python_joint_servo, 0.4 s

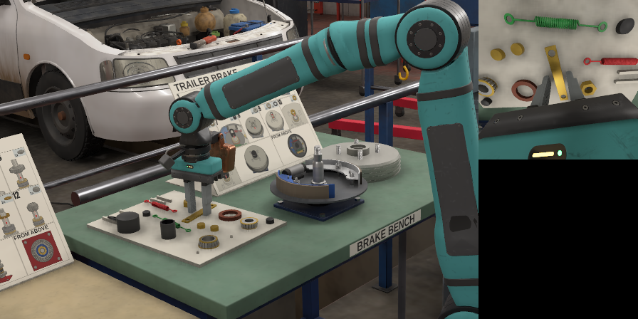R joints -6 5 109 0 66 97, 673 65 822, 0 0 -100, 100 -2 0, 31. Camera -313 1446 1466, 51 -81 -30, -85 -52 -5
arm.servo_j([-0.105, 0.080, 1.908, 0.005, 1.150, 1.690])
arm.gripper.move(0.031)

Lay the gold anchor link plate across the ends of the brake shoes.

arm.servo_j([-0.107, 0.081, 1.911, -0.005, 1.148, 1.688])
arm.gripper.move(0.013)
